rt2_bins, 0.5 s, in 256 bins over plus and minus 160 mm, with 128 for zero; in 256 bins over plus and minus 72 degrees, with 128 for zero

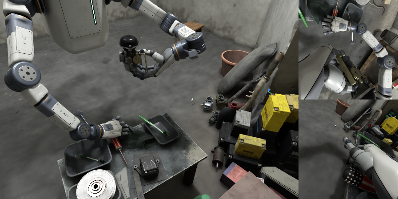R 320 -27 213, -20 24 -95, 8 97 23, 0, tips 64 96 80, 23 66 97, 5 69 102, -12 64 97, -29 59 84. L 364 79 580, -58 -79 22, -4 30 95, 49, tips 12 -13 125, 23 -69 125, 5 -86 126, -17 -84 121, -26 -73 109. Camera 901 -217 916, -64 42 -64, 56 83 -2

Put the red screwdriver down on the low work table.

0 128 128 130 128 128 128 255 128 128 128 128 130 129 128 130 130 128 129 130 128 129 129 127 128 129 129 128 126 164 128 128 128 128 128 128 128 128 128 128 128 128 128 128 128
